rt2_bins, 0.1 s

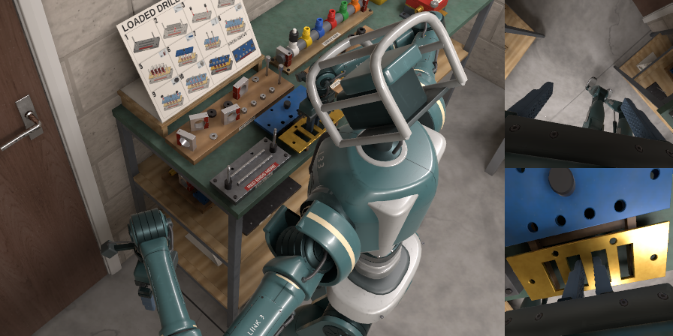R 316 -330 24, 0 0 -100, -16 -99 0, 16. L 303 382 186, 0 0 -100, 39 -92 0, 110. Base. Camera -129 747 1286, 31 -52 -79, -83 -56 4

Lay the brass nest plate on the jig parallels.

0 129 130 144 128 128 128 236 128 128 128 128 128 128 0 128 128 128
